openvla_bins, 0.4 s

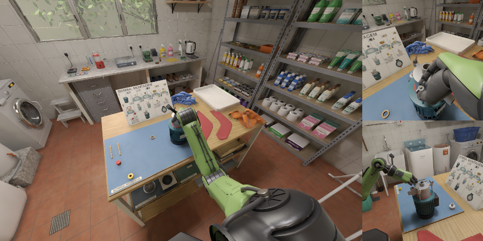R -42 -7 719, -53 41 74, 47 -59 66, 5, tips 11 34 124, 18 62 126, 7 45 63, -10 43 56. Base. Head -27 42. Camera 727, 0 -74 -67

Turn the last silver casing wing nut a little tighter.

128 128 128 128 128 128 62 130 118 128 127 139 128 128 126 134 128 126 134 128 128 128 128 128
